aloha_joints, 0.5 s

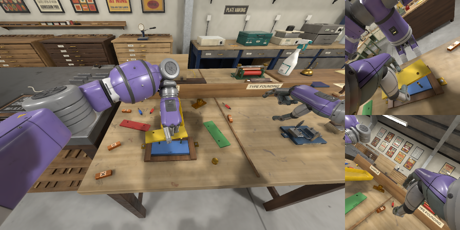R joints 9 62 32 117 90 -39 -19, 500 -354 1056, 56 25 -79, 72 32 61, 47, tips 16 4 124, 15 89 124, 6 43 74, -10 40 66. L joints 109 14 -81 71 117 -109 -104, 444 20 967, -5 4 -100, 98 19 -4, 28, tips 17 -19 107, 17 -77 109, 6 -45 63, -10 -43 56. Torso joints 419. Base. Head 0 42. Camera 175 0 1307, 74 0 -67, 0 -100 0
[1.899, 0.247, -1.414, 1.243, 2.049, -1.909, -1.817, 0.29, 0.017, -0.019, 0.107, 0.017, -0.077, 0.109, 0.006, -0.045, 0.063, -0.010, -0.043, 0.056, 0.165, 1.081, 0.560, 2.043, 1.577, -0.685, -0.335, 0.49, 0.016, 0.004, 0.124, 0.015, 0.089, 0.124, 0.006, 0.043, 0.074, -0.010, 0.040, 0.066, 0.419, 0.000, 0.000, 0.000, -0.002, 0.732]

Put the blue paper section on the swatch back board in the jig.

[1.951, 0.183, -1.576, 1.236, 2.055, -1.849, -1.971, 0.13, 0.017, -0.033, 0.103, 0.019, -0.062, 0.103, 0.006, -0.045, 0.063, -0.010, -0.043, 0.056, 0.164, 1.082, 0.558, 2.046, 1.570, -0.686, -0.329, 0.49, 0.016, 0.004, 0.124, 0.015, 0.089, 0.124, 0.006, 0.043, 0.075, -0.010, 0.040, 0.065, 0.420, 0.000, 0.000, 0.000, -0.002, 0.731]
